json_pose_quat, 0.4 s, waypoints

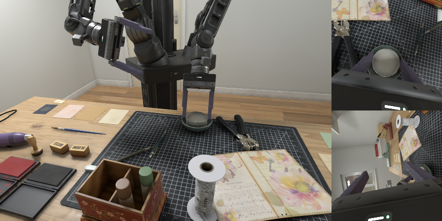R 434 -355 280, 84 49 -25, -12 -27 -96, 110. L 497 -195 52, 39 -35 -85, -66 -75 1, 76. Camera 967 -577 400, -77 42 -48, 50 87 -4
{"right": {"position": [0.434, -0.355, 0.280], "rotation": [0.505, -0.716, 0.332, -0.350], "gripper": 0.110}, "left": {"position": [0.497, -0.195, 0.052], "rotation": [0.099, 0.900, -0.340, 0.252], "gripper": 0.076}}

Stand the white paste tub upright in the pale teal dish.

{"left": {"gripper": 0.091}}
